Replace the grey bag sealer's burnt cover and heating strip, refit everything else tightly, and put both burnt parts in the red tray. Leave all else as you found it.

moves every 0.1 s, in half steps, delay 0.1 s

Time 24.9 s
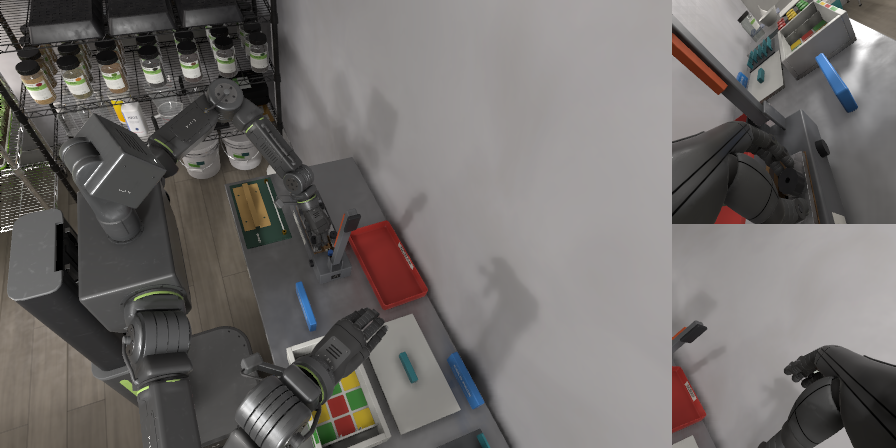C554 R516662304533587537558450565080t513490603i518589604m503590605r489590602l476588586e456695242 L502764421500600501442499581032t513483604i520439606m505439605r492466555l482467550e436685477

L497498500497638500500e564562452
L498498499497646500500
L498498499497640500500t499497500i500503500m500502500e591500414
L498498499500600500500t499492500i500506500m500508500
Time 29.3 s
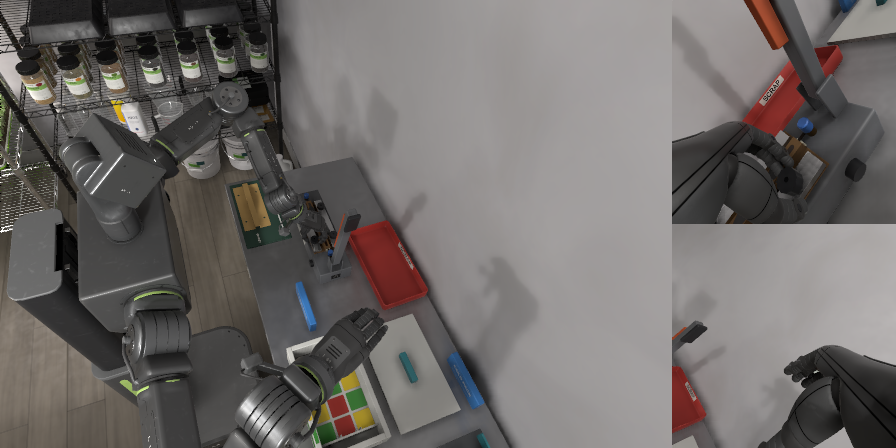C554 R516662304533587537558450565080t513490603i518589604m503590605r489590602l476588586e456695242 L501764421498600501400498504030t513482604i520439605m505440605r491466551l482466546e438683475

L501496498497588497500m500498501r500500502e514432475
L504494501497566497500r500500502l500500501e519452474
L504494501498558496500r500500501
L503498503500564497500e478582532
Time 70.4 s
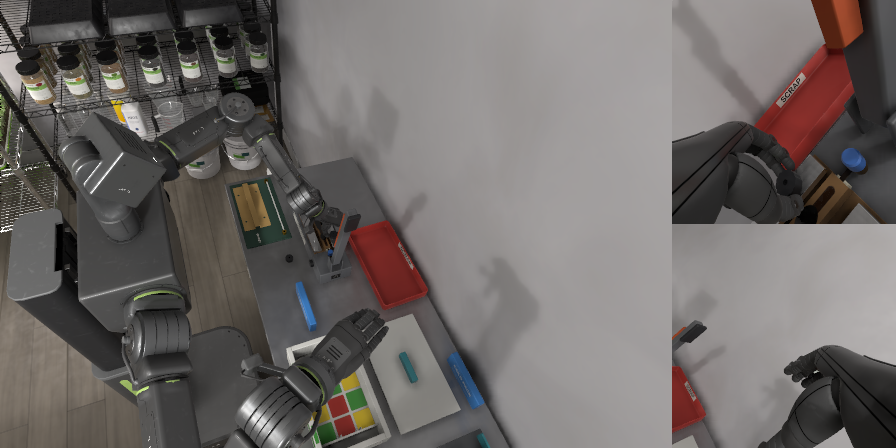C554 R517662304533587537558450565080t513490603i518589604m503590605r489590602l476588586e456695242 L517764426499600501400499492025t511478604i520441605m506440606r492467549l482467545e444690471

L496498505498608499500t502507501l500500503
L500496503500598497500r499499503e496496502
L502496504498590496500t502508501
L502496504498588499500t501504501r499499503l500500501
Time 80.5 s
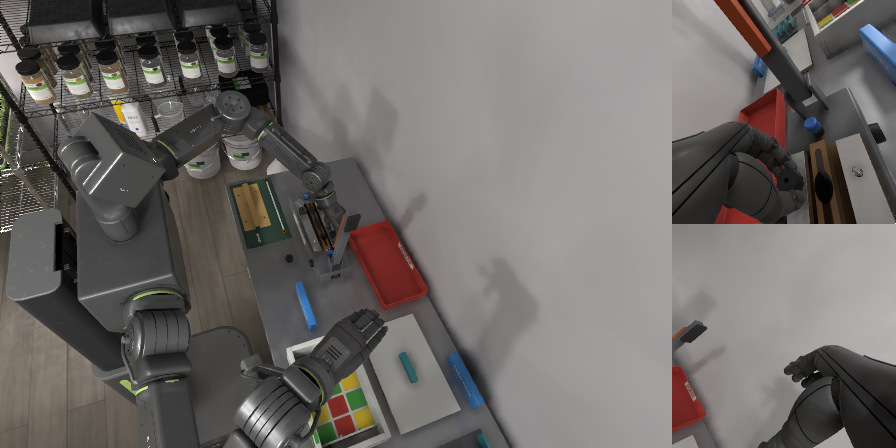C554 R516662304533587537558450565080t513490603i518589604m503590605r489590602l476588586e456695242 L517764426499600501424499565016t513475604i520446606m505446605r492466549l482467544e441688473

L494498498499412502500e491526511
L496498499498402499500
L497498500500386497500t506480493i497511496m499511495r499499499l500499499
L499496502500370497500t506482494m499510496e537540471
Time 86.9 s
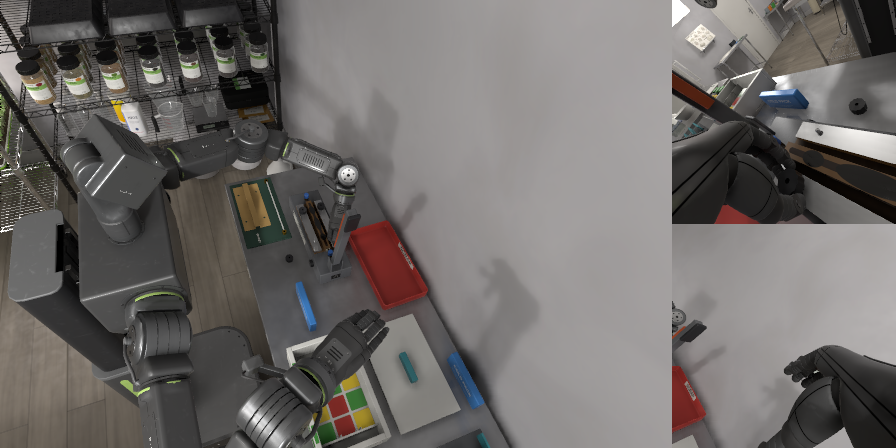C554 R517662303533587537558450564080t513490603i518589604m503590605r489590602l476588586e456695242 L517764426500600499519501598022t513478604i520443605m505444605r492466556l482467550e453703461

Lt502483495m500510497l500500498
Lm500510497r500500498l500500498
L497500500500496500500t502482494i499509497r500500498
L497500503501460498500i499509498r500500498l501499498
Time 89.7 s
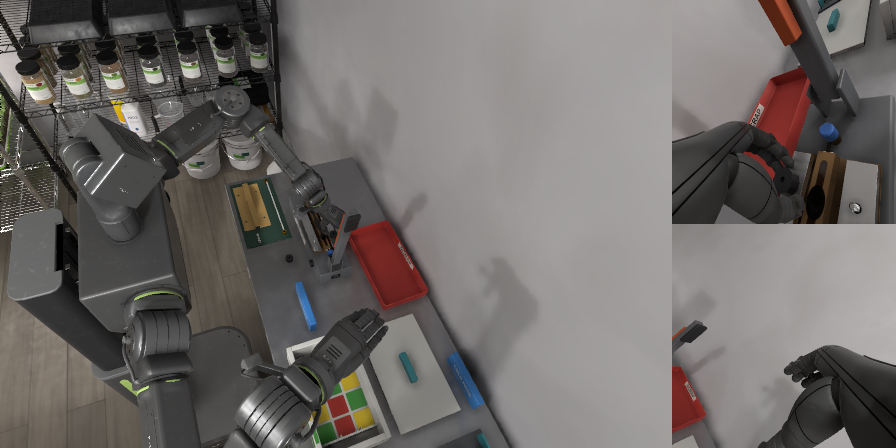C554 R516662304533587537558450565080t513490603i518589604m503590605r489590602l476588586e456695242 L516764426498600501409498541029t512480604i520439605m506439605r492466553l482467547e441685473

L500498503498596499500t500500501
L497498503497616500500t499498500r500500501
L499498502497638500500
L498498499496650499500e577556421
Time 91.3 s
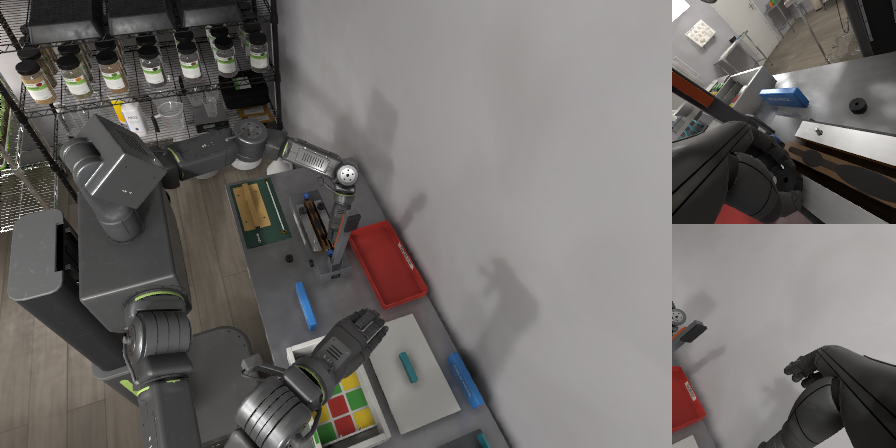C554 R517662304533587537558450565080t513490603i518589604m503590605r489590602l476588586e456695242 L517764426500600501513500599017t512475604i519445605m505446605r492466552l482467548e452703462

L496498502500356497500t502484495i499508498m500507497r500500498
L497498500497370497500t503482494i499510498m500509497r500500498l500500498e456422539
L496498499495394496500t503480493i499511497m499510496r500500498
L496498499497412497500l500499498
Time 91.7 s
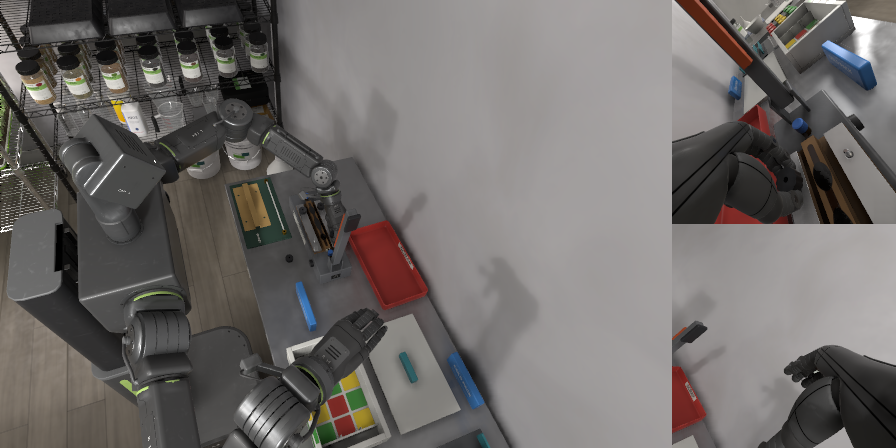C554 R516662304533587537558450565080t513490603i518589604m503590605r489590602l476588586e456695242 L517764426499600502441497581017t512475604i520445605m506446605r492467550l482467545e441695473

L496498499498420499500r499499498e510424482
L494500498497416500500e500482497
L497500497497408500500e494540510
L497498500498398499500
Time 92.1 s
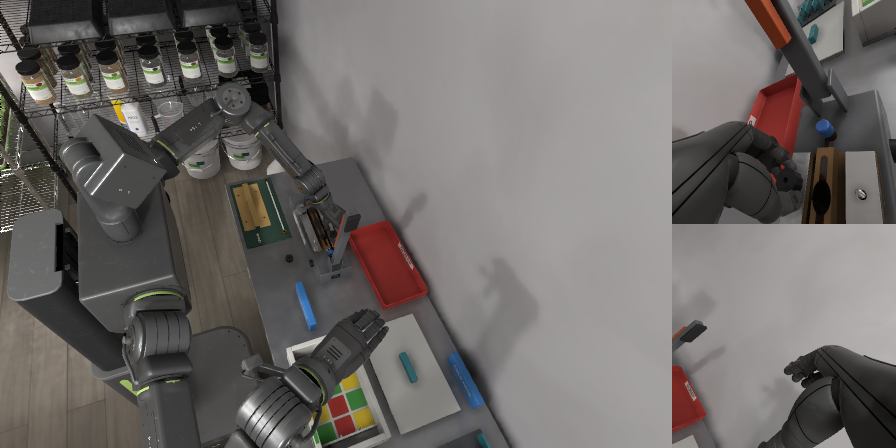C554 R517662303533587537558450565080t513490603i518589604m503590605r489590602l476588586e456695242 L516764426499600501410498543016t511474604i520445605m504446605r492466548l482466544e442682472

L499498502500382497500t507480493r500499499l500499499
L500498500503374497500t505485495i499508497m500507497
L500498500503402497500t500495499i499503499m500502499r500499500l501500500
L498498499501444498500t498500500i499500500m500499500r500501501l500501501
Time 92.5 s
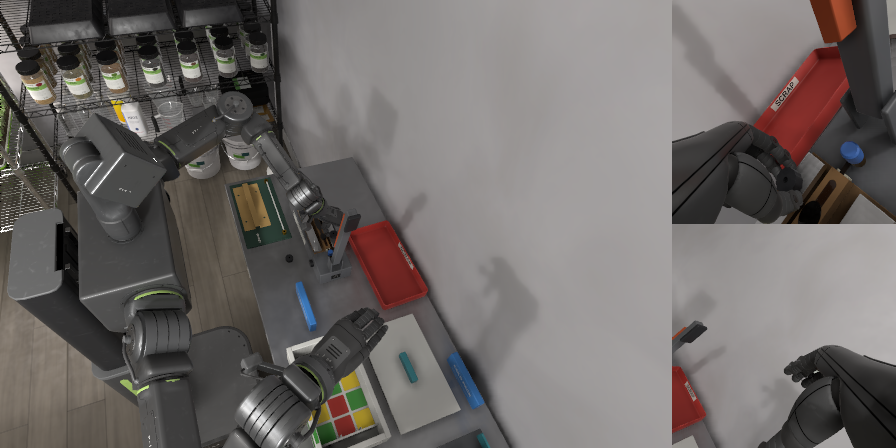C554 R516662304533587537558450565080t513490603i518589604m503590605r489590602l476588586e456695242 L516764426499600500402499482016t512474604i520445605m504446605r491465547l482465543e443691472

Lt499501500i500499500m500499500
L497498503500504500500t500501500i500498500m500498500e501496498
L497498503500548500500t501502500i500497500m500498500e480486517
L497498503500592500500t501505500i500495500m500495500r500500501l501500501
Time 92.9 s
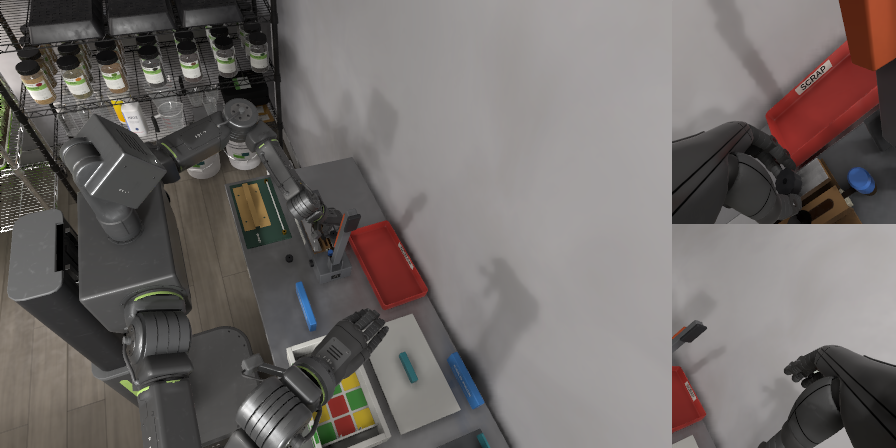C554 R517662304533587537558450565080t513490603i518589604m503590605r489590602l476588586e456695242 L517764426500600500409500459020t509477604i520444605m504444605r492466548l481466544e446693469

L495500503500614500500t502506500m500496500r500501502l500500502
L495500503499614502500t502505500m501497500r500499504l500500503e473466519
L495500503497608500500t503505500r500500503e497452497
L500498503498598499500t503507501r500501503l500500502e498478499
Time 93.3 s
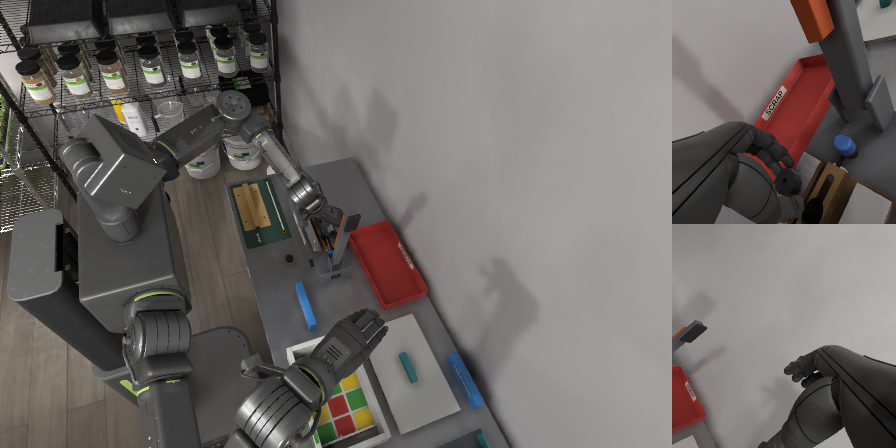C554 R516662304533587537558450565080t513490603i518589604m503590605r489590602l476588586e456695242 L516764426499600501401498514026t511478604i520439605m505439605r492467550l481466546e441689474

L503496503498590496500r500501503e492538509
L503496503498586496500t501504501r500500503l501501503e484594515
L499496504497568497500t499493500i500506500m500506500
L496498505498542499500t499488500i500510500m500511500l501501502
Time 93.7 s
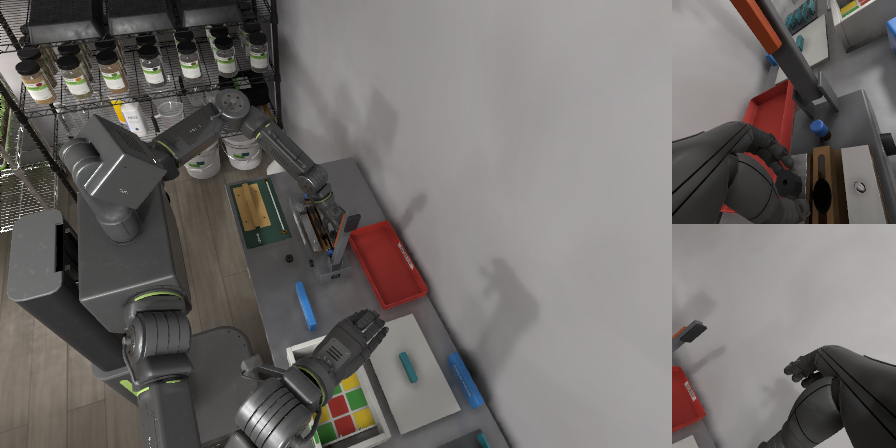C554 R516662303533587537558450564080t513490603i518589604m503590605r489590602l476588586e456695242 L517764426499600501422499563033t514484605i520439605m505439605r492467554l482466548e440691475

Lt500493499i499502500m500503500
Lt500499500i499500500m500500499
Lt500495498i499504499m500504498
Lt501486496i499509498m500508497r500499498l500500498
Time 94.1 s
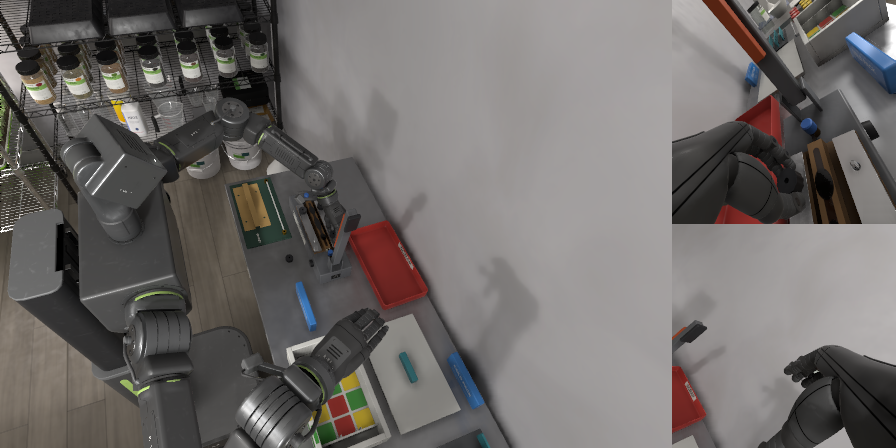C554 R517662304533587537558450565080t513490603i518589604m503590605r489590602l476588586e456695242 L517764426500600501435499576021t513477605i520443605m505444605r492467555l482467550e439697475

Lt502478492i499512496m499512496r500500497
hold
L496498502500492500500i499510497r500500498l501500498
L497498503500464500500r500500498
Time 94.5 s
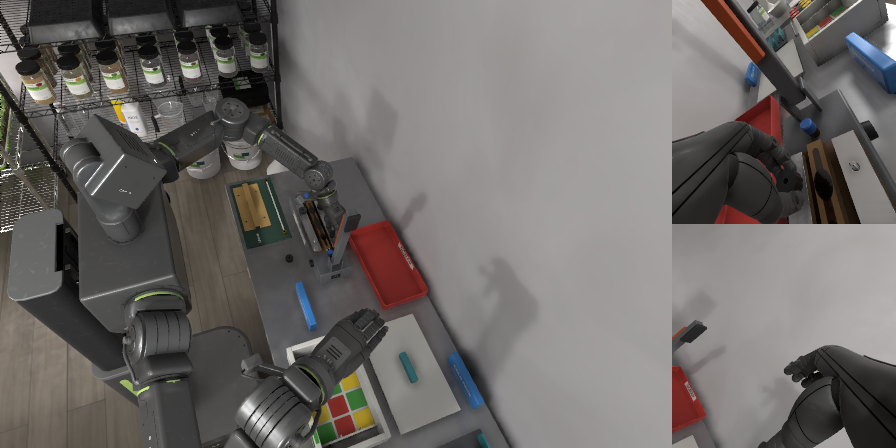C554 R516662304533587537558450565080t513490603i518589604m503590605r489590602l476588586e456695242 L517764426500600501435499576017t513475604i520447605m505446605r492467553l482467548e439697475

L496500502500432500500r500500498l501500498e496464505
L494500500500408500500i498510497r500500498l500500498
L496500499498396499500
L497498497498388499500r500500498l500500498
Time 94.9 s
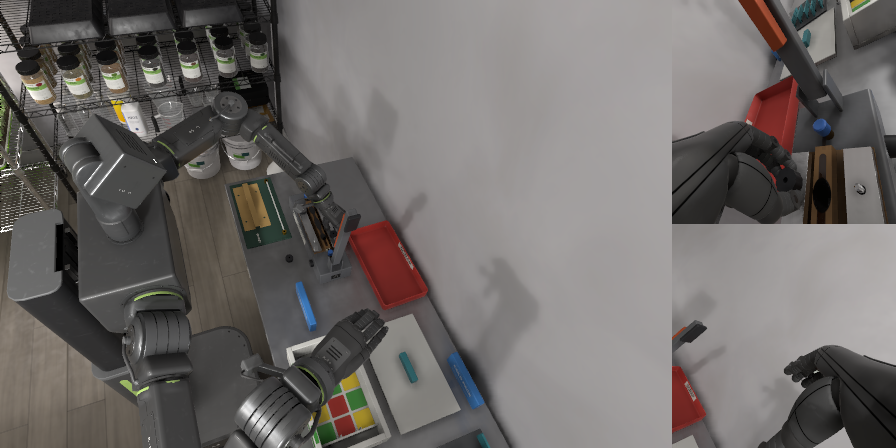C554 R516662303533587537558450564080t513490603i518589604m503590605r489590602l476588586e456695242 L516764426499600501412498547016t512474604i520446605m504445605r492467550l482467545e438693476

L498498499500378497500
L498498499500366497500
L498494499500386497500e545526462
L498488499500426497500t503481493i498511496m501512495r500499499l500499499
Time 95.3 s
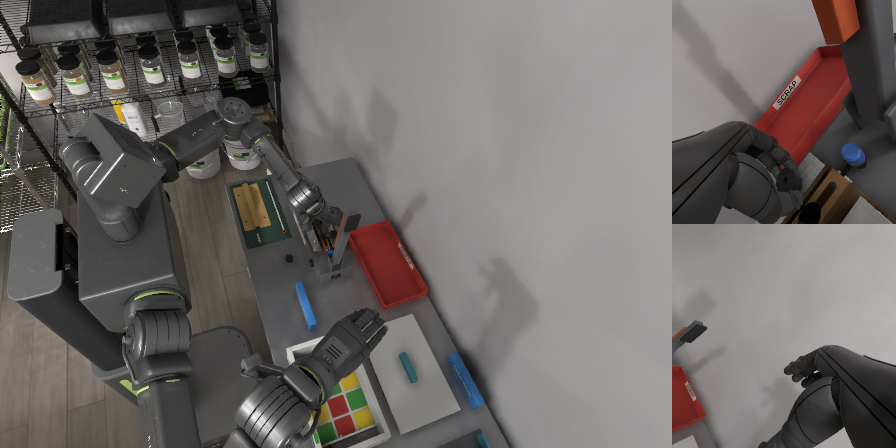C554 R516662304533587537558450565080t513490603i518589604m503590605r489590602l476588586e456695242 L516764426499600500402499479016t512474604i520446605m504445605r492467549l482467544e441696474

L499486502
hold
L496494502
Li498510497r499499499l500499500
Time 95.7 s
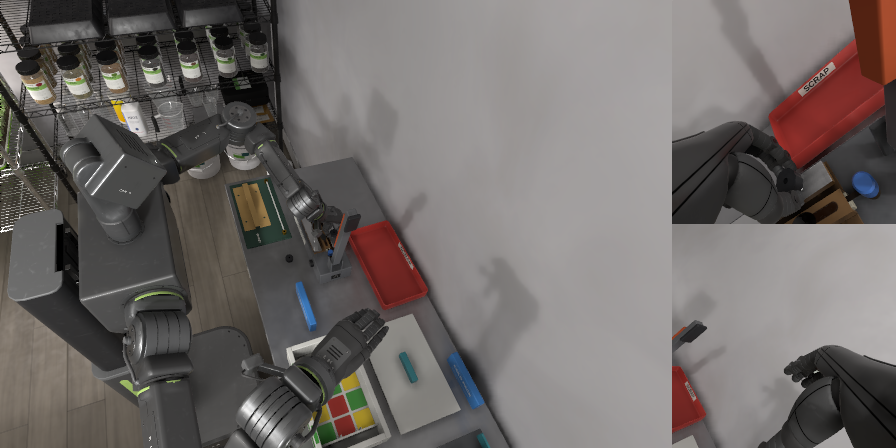C554 R517662304533587537558450565080t513490603i518589604m503590605r489590602l476588586e456695242 L517762426500600500409500458017t513475604i520446605m506446605r492466548l482466543e445697470

hold
hold
L485482490500510500500
L468468478500520500500
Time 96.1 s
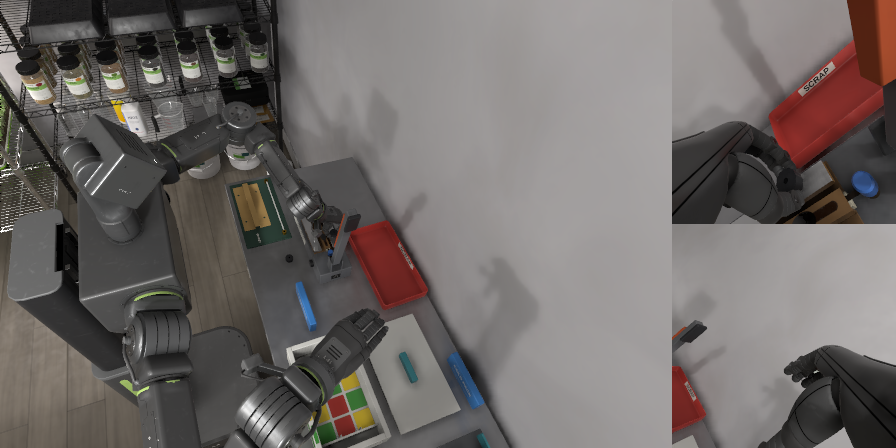C554 R517662304533587537558450565080t513490603i518589604m503590605r489590602l476588586e456695242 L517762426500600500409500458017t513475604i520446605m506446605r491465547l482465543e445697470

L442470456500534500500e483478517
L420488440500544500500
L405504427500550500500
L398512422500552500500
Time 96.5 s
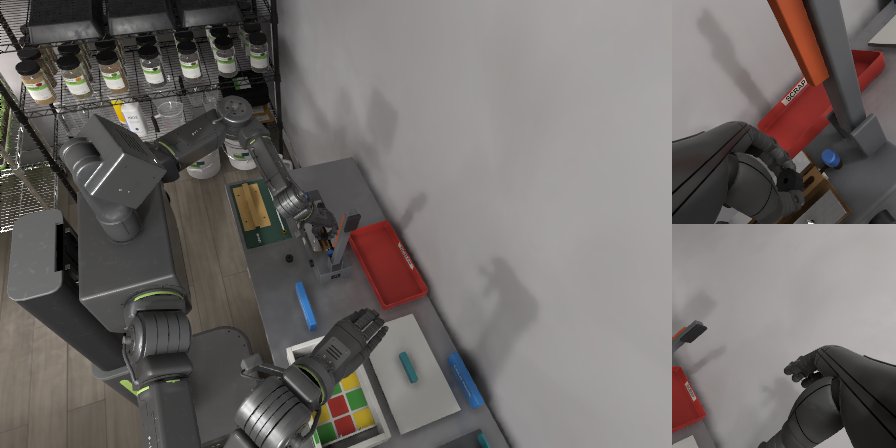C554 R516662304533587537558450565080t513490603i518589604m503590605r489590602l476588586e456695242 L507758418500600500403500476017t513475604i519446605m506446605r491465547l482465543e442694473

L397514421499554502500e488508508
L398518422499554502500e495506503
L412536431499554502500
L429560445499552502500
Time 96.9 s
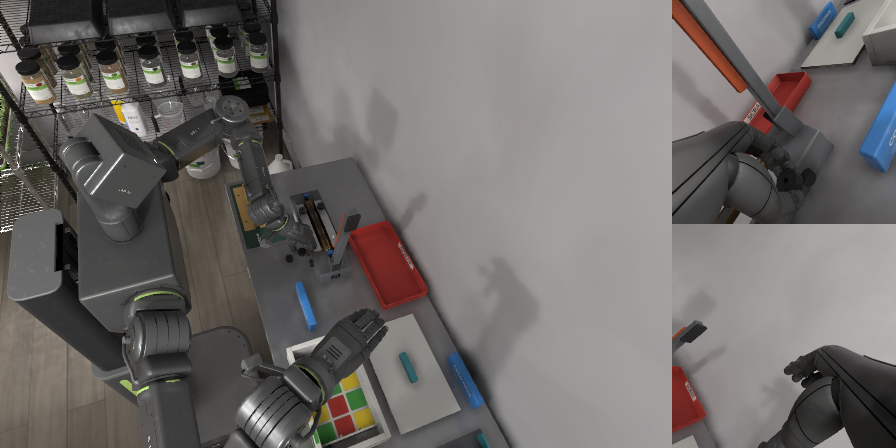C554 R516662304533587537558450565080t513490603i518589604m503590605r489590602l476588586e456695242 L491761405501600500400500507017t513475604i519446605m506446605r491465547l482465543e440695475

L455584467499546502500
L476594485499536502500
L490588497500522500500
L494570500e501538493
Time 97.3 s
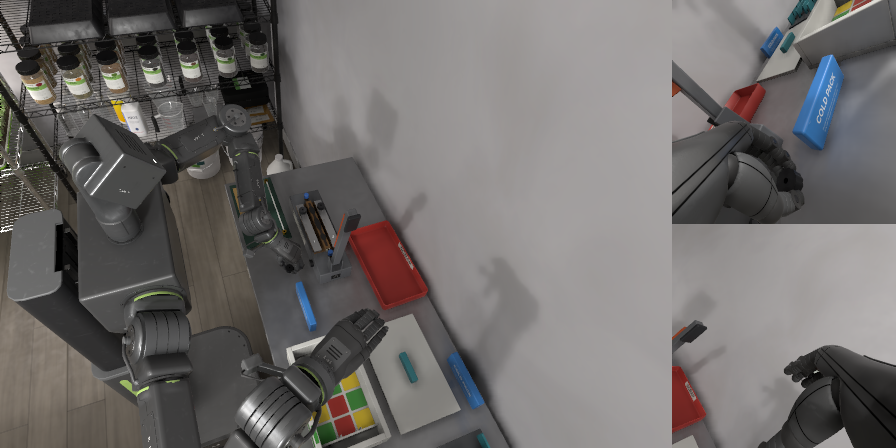C554 R516662304533587537558450565080t513490603i518589604m503590605r489590602l476588586e456695242 L484774399500600500405500531017t513475604i519446605m506446605r491465547l482465543e439702475

L497542500
L497520500t502485496i499508498m499509497r500499500
L499506502t500495499i500503499m500503499
Lt500501500i500499500m500499500r500501500
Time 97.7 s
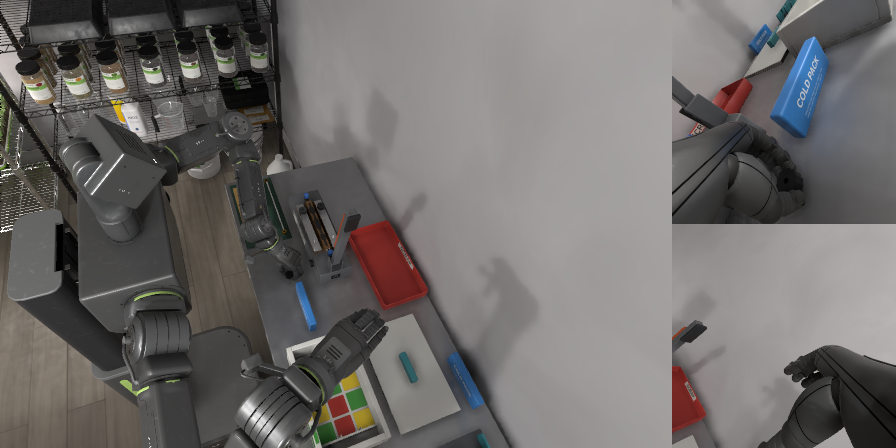C554 R516662304533587537558450565080t513490603i518589604m503590605r489590602l476588586e456695242 L484782399500600500406500534017t514476604i520446605m506446605r491465547l482465543e439707473

Li500498500m500498500r500501500
Lt500501500i500498500m500498500
Lt500502500i500498500m500498500
Lt500505500i500495500m500495500r500500501l500501501
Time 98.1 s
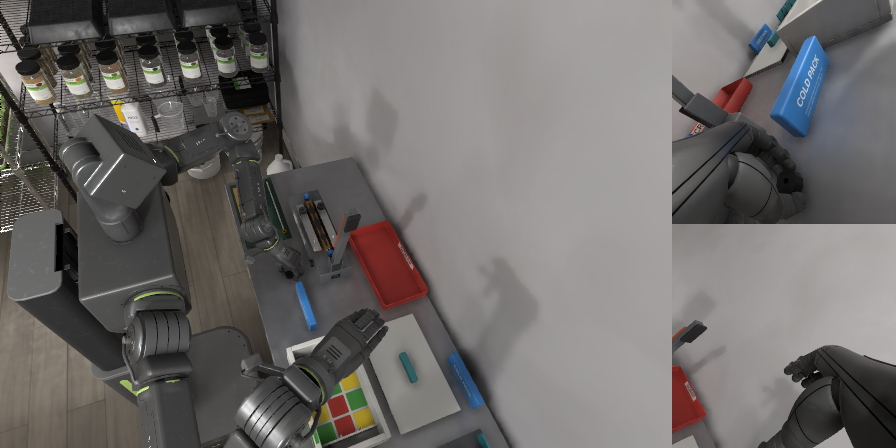C554 R516662304533587537558450565080t513490603i518589604m503590605r489590602l476588586e456695242 L484782399500600500406500534022t513478604i520444605m506443605r491465547l482465543e439707474

Lm500496500l500501503
Lr500500504
L497482500t499501500r500501503l501502503
L497450500l501502503
